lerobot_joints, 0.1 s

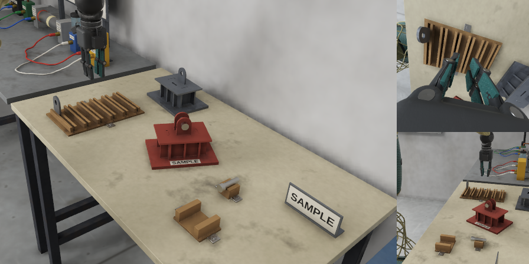R joints 140 -6 17 102 -10 -39 -40, 727 -20 156, 0 -1 -100, 91 -41 0, 26. Torso joints 666. Base. Camera -286 -851 708, 79 34 -51, 44 -90 8
{"j1.pos": 140.4, "j2.pos": -6.4, "j3.pos": 17.3, "j4.pos": 102.0, "j5.pos": -10.5, "j6.pos": -38.8, "j7.pos": -40.1, "grip.pos": 23, "t1.pos": 666.1, "forward.pos": 0.0, "left.pos": 0.0, "turn_left.pos": 0.0}

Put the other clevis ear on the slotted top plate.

{"j1.pos": 142.6, "j2.pos": -8.9, "j3.pos": 19.9, "j4.pos": 106.5, "j5.pos": -9.2, "j6.pos": -36.0, "j7.pos": -37.4, "grip.pos": 23, "t1.pos": 666.1, "forward.pos": 0.0, "left.pos": 0.0, "turn_left.pos": 0.0}
